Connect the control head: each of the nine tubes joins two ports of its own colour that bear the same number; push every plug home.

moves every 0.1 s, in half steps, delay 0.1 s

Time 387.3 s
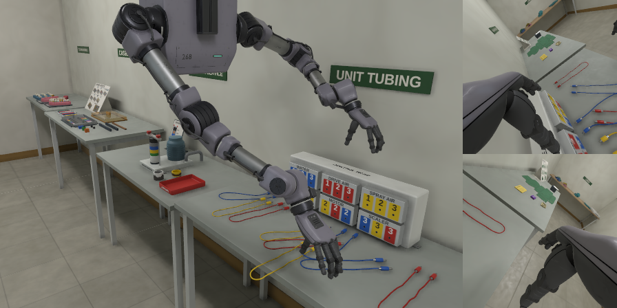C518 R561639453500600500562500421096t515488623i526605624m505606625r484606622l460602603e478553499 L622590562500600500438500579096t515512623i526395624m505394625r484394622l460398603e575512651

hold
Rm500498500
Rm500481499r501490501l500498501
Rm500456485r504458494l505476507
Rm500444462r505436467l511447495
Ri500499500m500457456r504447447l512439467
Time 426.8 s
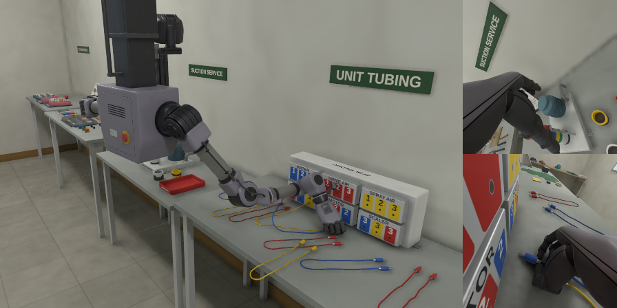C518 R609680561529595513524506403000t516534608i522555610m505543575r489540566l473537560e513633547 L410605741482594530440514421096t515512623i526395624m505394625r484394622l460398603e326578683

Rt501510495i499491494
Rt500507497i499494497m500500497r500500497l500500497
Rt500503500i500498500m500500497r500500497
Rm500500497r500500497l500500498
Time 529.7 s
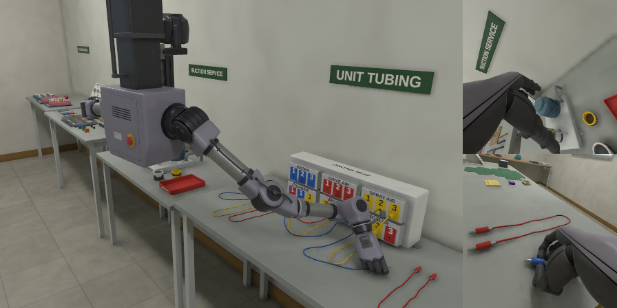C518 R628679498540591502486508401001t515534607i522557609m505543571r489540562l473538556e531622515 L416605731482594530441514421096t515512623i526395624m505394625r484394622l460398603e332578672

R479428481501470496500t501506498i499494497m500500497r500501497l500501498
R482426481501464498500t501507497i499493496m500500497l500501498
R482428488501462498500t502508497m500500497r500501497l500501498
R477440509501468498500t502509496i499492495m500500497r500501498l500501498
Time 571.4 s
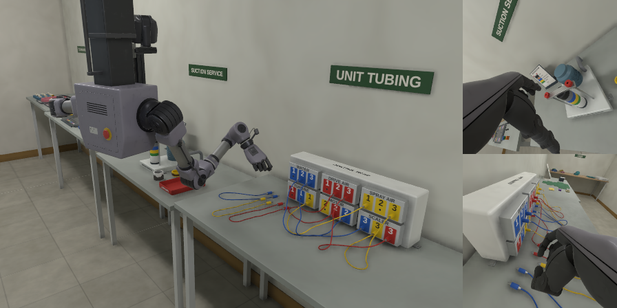C518 R542643638534590527546509412009t515530608i522564610m505543574r489540566l473538560e461637600 L365605750479594528451514414096t515512623i526395624m505394625r484394622l460398603e289578682

hold
R501524484500502500500
R502552468499506502500
R505578450499510502500
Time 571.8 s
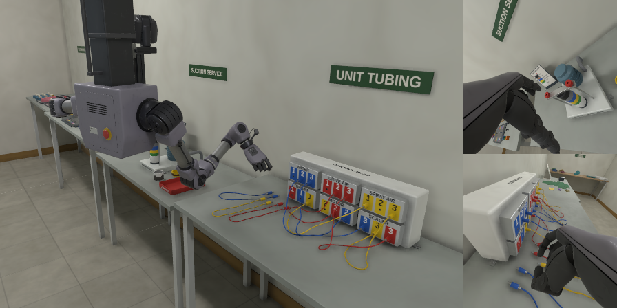C518 R542644638534590527546509412009t515530608i522564610m505543574r489540566l473538560e461638599 L365605751479594528451514414096t515512623i526395624m505394625r484394622l460398603e289578682

R506588444499510502500
R505596438498510503500
R505594443498510503500
R503584459497508501500
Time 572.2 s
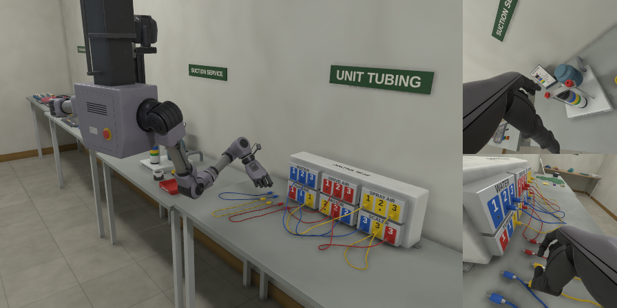C518 R543661627535591523540508409009t515530608i522564610m505543574r489540566l473538560e460644587 L365605750479594527451514414096t515512623i526395624m505394625r484394622l460398603e289578682

R502564479
R499540494500502500500
R500514500
hold
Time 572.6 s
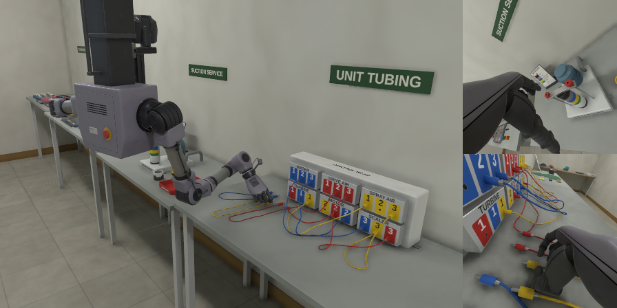C518 R543676621535591521536508407009t515530608i522564610m505543574r489540566l473538560e458646580 L365605750478594527451514414096t515512623i526395624m505394625r484394622l460398603e289578682

hold
hold
R502510501
R503520502
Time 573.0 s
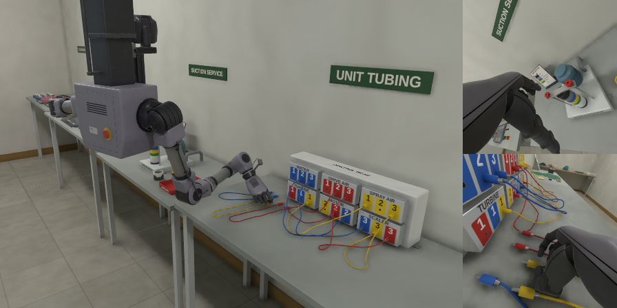C518 R543676621535591521536508407009t515530608i522564610m505543574r489540566l473538560e459646580 L365605750478594527451514414096t515512623i526395624m505394625r484394622l460398603e289578682

R505526503499502502500
R505524503
hold
R502506501
